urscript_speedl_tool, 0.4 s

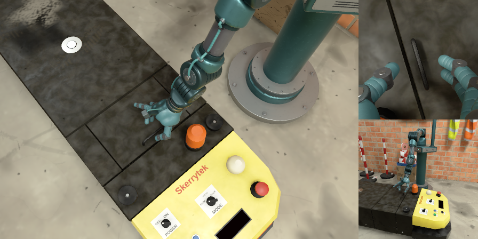R -65 962 377, -47 86 -21, -44 -2 90, 55, tips 0 -36 144, 35 102 130, 12 35 147, -12 40 146, -35 99 132. Camera 1350, 2 92 39, 100 -3 0

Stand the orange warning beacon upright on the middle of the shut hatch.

speedl(in_tool([-0.075, -0.072, -0.190, 0.23, 0.05, -0.34]), a=5)
rq_move(73)
set_thumb([0.000, -0.035, 0.001])
set_index([0.000, 0.000, 0.000])
set_middle([0.000, 0.037, 0.000])
set_ring([0.000, 0.033, 0.000])
set_little([0.000, 0.000, 0.000])
